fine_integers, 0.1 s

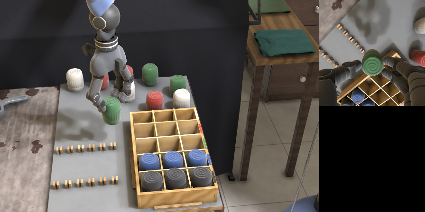R 542 -666 179, 1 -2 -100, -100 5 -1, 45, tips 0 -34 176, 15 34 178, -15 34 178. Camera 1306 69 972, -64 -47 -61, -59 81 -1
54194,-66607,17861,21572,-22744,279,4547,0,-3427,17644,1517,3372,17785,-1517,3367,17772

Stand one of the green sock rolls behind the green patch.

54547,-61448,17689,21601,-22740,172,3095,0,-3116,17495,1517,3069,17725,-1517,3075,17714
